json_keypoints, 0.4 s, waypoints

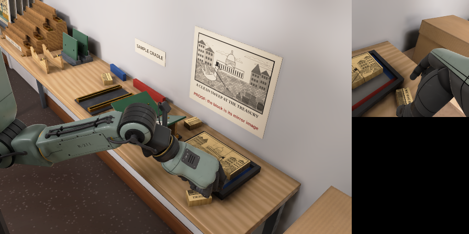R 231 -440 72, 37 -2 -93, -6 -100 -1, 44, tips 19 13 149, 20 99 150, 8 52 90, -13 48 80. Base. Camera -346 -540 646, 80 25 -55, 32 -95 5
{"arm": {"points": [186.7, -437.5, 183.7, 233.3, -408.0, 72.4, 229.4, -471.4, 72.1], "thumb": [19.2, 12.9, 148.6], "index": [19.6, 99.2, 149.7], "middle": [7.9, 52.0, 89.6], "ring": [-13.4, 48.4, 79.5]}, "base": [0.0, 0.0, 0.000]}

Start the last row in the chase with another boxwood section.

{"arm": {"points": [176.9, -462.3, 180.6, 217.0, -411.1, 74.9, 241.0, -469.5, 74.6], "thumb": [19.2, 12.8, 148.6], "index": [19.3, 99.4, 149.6], "middle": [8.1, 51.9, 89.5], "ring": [-13.4, 48.5, 79.5]}, "base": [0.1, 0.0, 0.001]}
